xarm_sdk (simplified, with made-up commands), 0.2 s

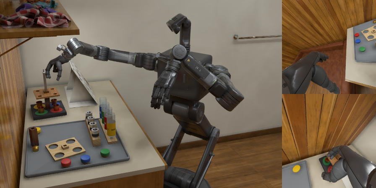R 528 -557 1103, 34 3 -94, 14 -99 2, 53, tips 15 13 125, 24 81 126, 6 81 125, -10 40 66, -21 39 59. L 499 148 1135, -1 0 -100, -100 0 1, 96, tips 15 12 123, 21 -106 124, 4 -106 125, -13 -107 122, -28 -104 102. Base. Camera 1539 786 1665, -75 -54 -38, -59 81 1
right.set_servo_cartesian([527.7, -557.3, 1103.5, 178.8, -19.7, 8.7])
right.set_gripper_position(471)
right.move_thumb(15.1, 12.7, 124.7)
right.move_index(23.7, 81.2, 125.7)
right.move_middle(6.5, 80.8, 125.4)
right.move_ring(-9.7, 40.1, 66.2)
right.move_little(-21.3, 38.7, 59.2)
left.set_servo_cartesian([498.8, 148.0, 1135.5, 179.7, 0.0, -89.9])
left.set_gripper_position(850)
left.move_thumb(15.1, 12.0, 123.1)
left.move_index(21.1, -105.7, 124.2)
left.move_middle(4.0, -106.2, 125.3)
left.move_ring(-12.5, -106.9, 121.5)
left.move_little(-28.1, -104.4, 102.2)
base.move(0.0, 0.0, 0.0)

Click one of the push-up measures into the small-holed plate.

right.set_servo_cartesian([532.2, -502.6, 1081.1, 179.6, -17.8, 18.4])
right.move_thumb(15.1, 13.0, 124.8)
right.move_index(23.4, 81.3, 125.5)
right.move_middle(6.5, 80.9, 125.5)
right.move_ring(-9.7, 40.0, 66.4)
right.move_little(-21.1, 38.6, 59.2)
left.set_servo_cartesian([499.0, 148.1, 1135.1, 179.7, 0.1, -89.9])
